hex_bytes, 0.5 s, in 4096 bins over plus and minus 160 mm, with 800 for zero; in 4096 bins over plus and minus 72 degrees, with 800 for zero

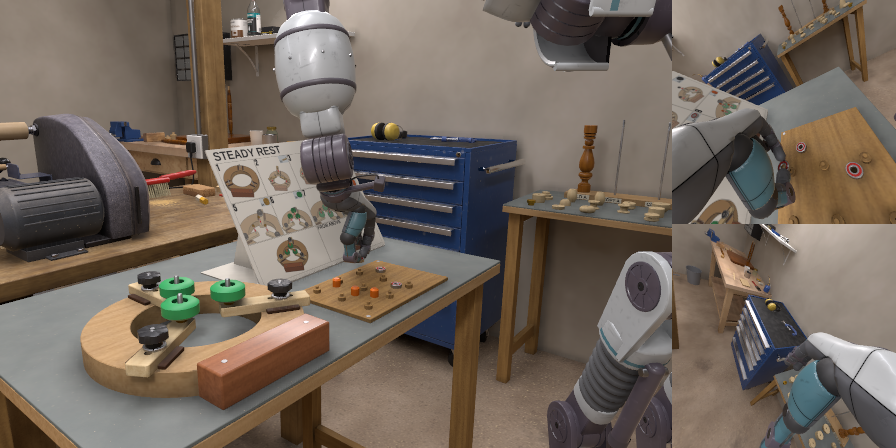R 532 -200 1515, 0 100 0, -5 0 100, 119, tips 21 -14 152, 30 130 154, 6 130 155. L 45 334 1037, -1 100 1, -37 0 -93, 6, tips 24 -38 133, 27 -73 136, 8 -55 81. Base. Camera 373, 0 24 97, 100 0 0

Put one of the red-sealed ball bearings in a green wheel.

8008008008008008000008008008008008008008008008006A0B8E6B77FB7FF6CDFFF800800800800800800800800800800800800
